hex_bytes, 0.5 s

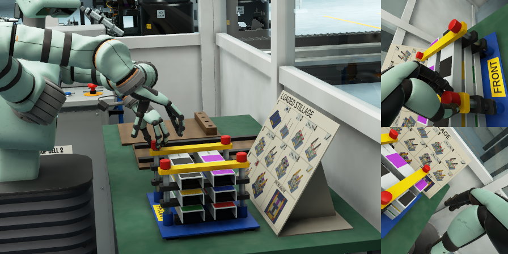R -86 369 1349, -1 100 0, 99 1 17, 81, tips 13 -10 103, 18 89 104, 3 90 105. L -109 468 1604, 14 98 15, -78 1 63, 17, tips 12 -23 104, 18 -52 106, 4 -54 105. Base. Camera 648, -1 26 97, 100 3 0

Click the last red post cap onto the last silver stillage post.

8017FB7FE80080080000080080080080080080080080080081C808887800800800FC180B7C17D87F682E7EA7FF8217F6800800800
